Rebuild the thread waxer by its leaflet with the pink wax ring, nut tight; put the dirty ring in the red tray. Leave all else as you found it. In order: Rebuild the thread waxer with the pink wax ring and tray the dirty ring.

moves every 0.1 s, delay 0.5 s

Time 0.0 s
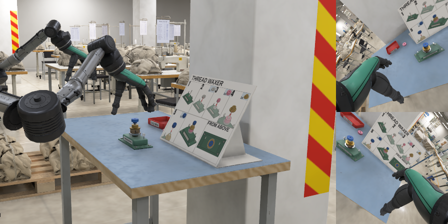C510 R471560575499600500584501555096t515488623i521606624m504606625r487607622l472604602e427548488 L412546679500600501417500445096t515512623i521394624m504394625r488393622l472396602e321544683

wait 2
Ri501500500r500489501l500498501
Ri502500500m501500500r500458494l502476507
Rm502500500r502437467l506446496
Rm502500500r503449447l507439468
Ri501500500r502476456l505461455
Rr501496479l501489465
Rl500501483
Rr500500498
Rr500501496l501500497
Li501500500r500511501l500502501
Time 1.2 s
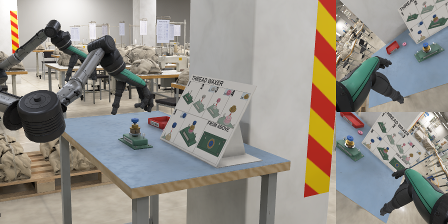C510 R471560575499600500584501555096t515488623i523606624m506606625r489543591l477550598e427548488 L411546679500600501417501445096t515512623i521394624m504394625r487393622l472396602e321544683

Rr500500498 Li502500500m501500500r500542494l502524507
Rr500500499 Li502500500m502500500r502564467l506554496
Lr503551448l507561468
Ll504538454
Lr501504479l502512463
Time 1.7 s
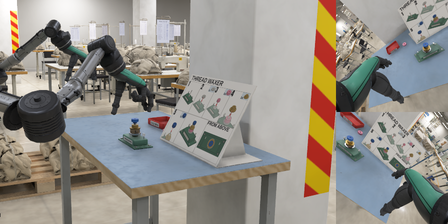C510 R471560575499600500584501555096t515488623i524605624m506606625r490540568l479539560e427548488 L412546679500600501417501445096t515512623i521394624m504394625r488393622l472396602e321544683

Ll500500483
Lr500500495l501500494
B502500499
B506501498
B511503496
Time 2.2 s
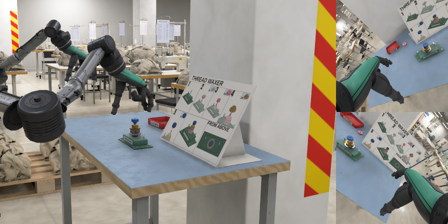C510 R471560575499600500584501555096t515488623i524605624m506606625r490540566l479539560e427548488 L411546679500600501417501445096t515512623i523394624m506394625r490460575l478462577e321544683

B517505494
B523506493
L501501502 B527507491
B531507489
B534508488
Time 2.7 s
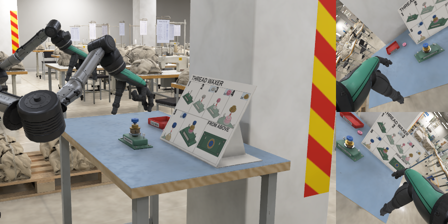C510 R472560575500600500584500554096t515488623i524605624m506606625r490540566l479539560e428548490 L413546679500600501416501445096t515512623i523394624m506394625r490460567l479461559e323543685

B536509488
B538509487
B539509487
B538509487
B536509487
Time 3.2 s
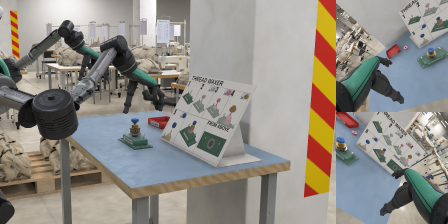C510 R481560580499600500585500552096t515488623i524605624m506606625r490540566l479539560e434548495 L425546686500600501415501448096t515512623i523394624m506394625r490460567l479461559e335544694

B534508488
B531508490
B527507491
B522505492
B516504494
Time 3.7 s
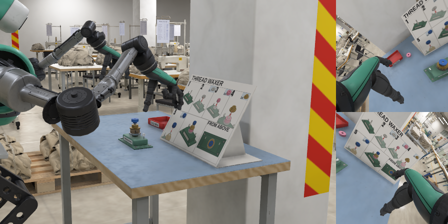C510 R497560588499600500588501548096t515488623i524605624m506606625r490540566l479539560e445548505 L446546697500600501412500452096t515512623i523394624m506394625r490460567l479461559e355544708

B511503497
hold
hold
hold
hold
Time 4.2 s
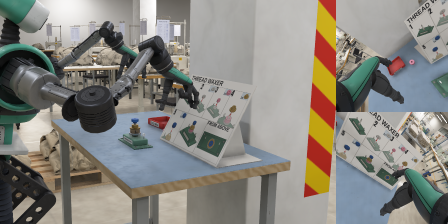C510 R509560593499600500590501544096t515488623i524605624m506606625r490540566l479539560e454548512 L462546704500600501411500455096t515512623i523394624m506394625r490460567l479461559e372543719

hold
hold
hold
hold
hold
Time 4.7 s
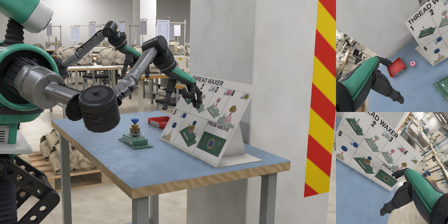C510 R511560594499600500590501544096t515488623i524605624m506606625r490540566l479539560e456548514 L464546705500600501410501456096t515512623i523394624m506394625r490460567l479461559e375543721

B504503500
B512509500
B520514500
B524516500
B521514500
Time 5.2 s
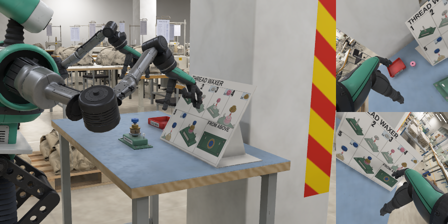C510 R511560594499600500590501544096t515488623i524605624m506606625r490540566l479539560e456548514 L464546705500600501410500456096t515512623i523394624m506394625r490460567l479461559e375544721

B513509500
hold
hold
hold
hold
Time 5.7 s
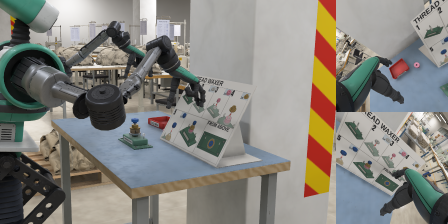C510 R515560602499600500590500544096t515488623i524605624m506606625r490540566l479539560e460548522 L469546713500600501410501456096t515512623i523394624m506394625r490460567l479461559e379544729

hold
hold
hold
hold
R492499507500504500500t500505501i500492501m500495500 L501499507500504500500t500495501i501508501m500505500
